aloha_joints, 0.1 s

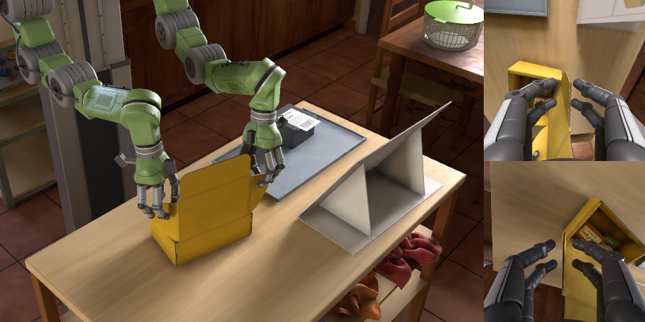R joints -6 14 66 29 48 -126 -75, 626 -126 170, 13 7 -99, -60 80 -2, 25, tips 19 -21 146, 18 20 146, -18 20 146, -18 -20 146. L joints -4 27 39 48 56 -135 -111, 654 129 172, 13 -11 -98, 97 22 11, 24, tips 18 21 146, 18 -20 146, -18 -20 146, -18 19 146. Torso joints 745. Base. Camera 1579 -599 1068, -66 48 -59, 57 82 3
[-0.074, 0.473, 0.689, 0.838, 0.982, -2.349, -1.943, 0.19, 0.018, 0.021, 0.146, 0.018, -0.020, 0.146, -0.018, -0.020, 0.146, -0.018, 0.019, 0.146, -0.107, 0.243, 1.158, 0.505, 0.833, -2.202, -1.317, 0.20, 0.019, -0.021, 0.146, 0.018, 0.020, 0.146, -0.018, 0.020, 0.146, -0.018, -0.020, 0.146, 0.745, 0.000, 0.000, 0.000]

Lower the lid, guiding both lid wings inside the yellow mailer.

[-0.074, 0.471, 0.688, 0.839, 0.980, -2.347, -1.945, 0.19, 0.018, 0.020, 0.147, 0.018, -0.020, 0.147, -0.018, -0.020, 0.147, -0.018, 0.019, 0.147, -0.106, 0.240, 1.159, 0.507, 0.832, -2.201, -1.317, 0.18, 0.019, -0.019, 0.146, 0.018, 0.020, 0.146, -0.018, 0.020, 0.146, -0.018, -0.019, 0.146, 0.745, 0.000, 0.000, 0.000]
